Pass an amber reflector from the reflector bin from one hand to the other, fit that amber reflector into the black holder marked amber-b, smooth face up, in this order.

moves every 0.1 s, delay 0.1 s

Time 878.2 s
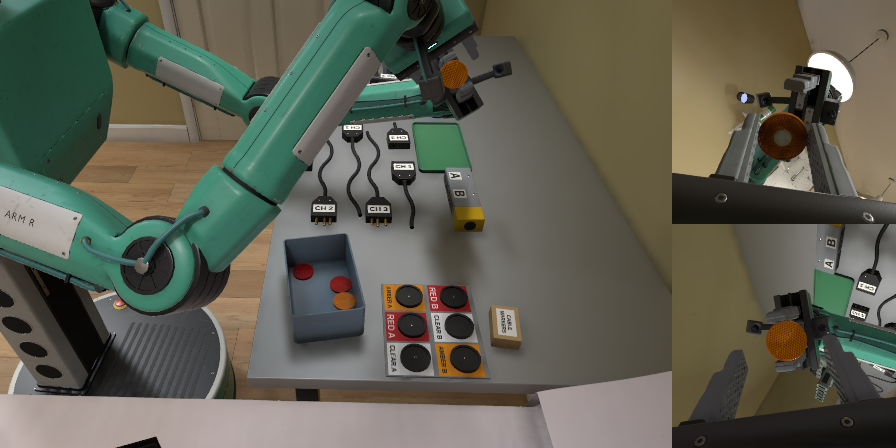C542 R542579420547567557419559497062e457599344 L547583427482442420450435558039e466631488

hold
hold
R498498501 L497498501
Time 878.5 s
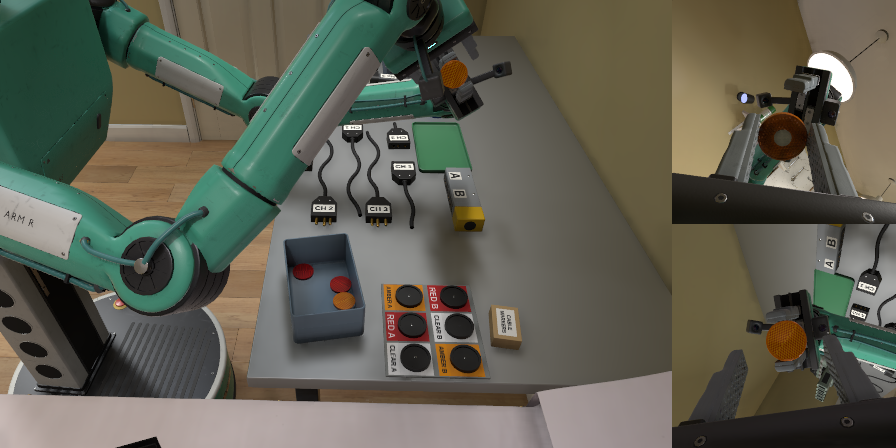C542 R542579420547567557420559497062e457599344 L547583427482442420450435558039e466631488

hold
hold
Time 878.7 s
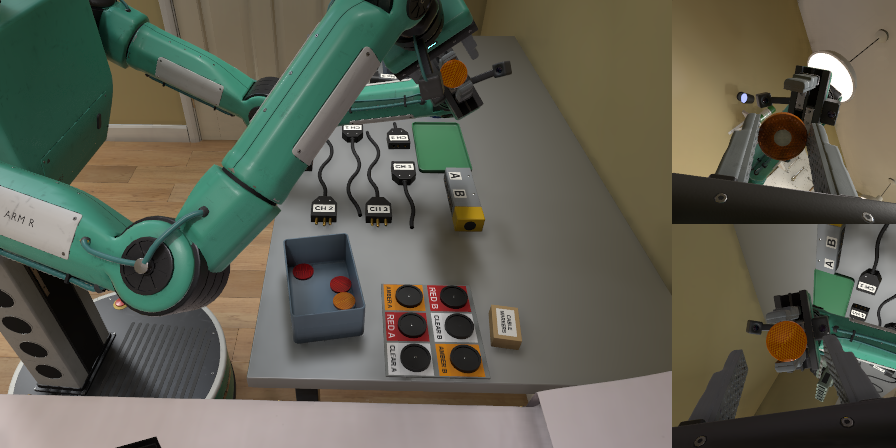C542 R542579420547567557420559497062e457599344 L547583427482442420450435558039e466631488

R498499501
hold
R499500501500500500486
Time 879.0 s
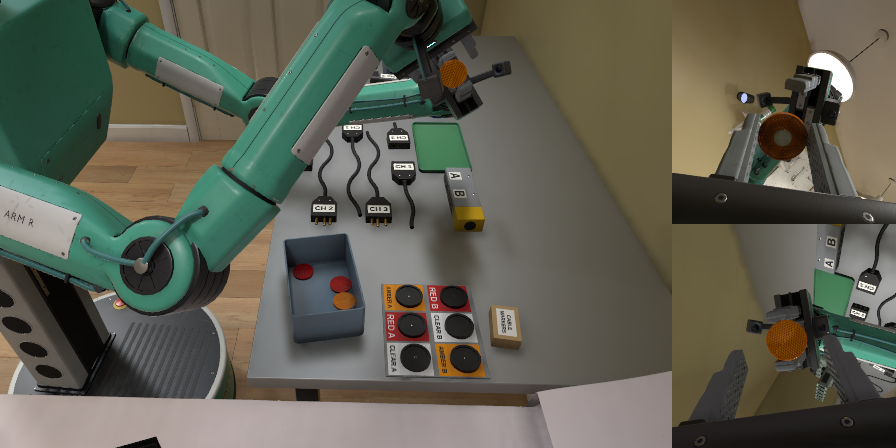C542 R542579420547567557420560497062e457599344 L547583427482442420450435558039e466631488

R502504503
R505509507
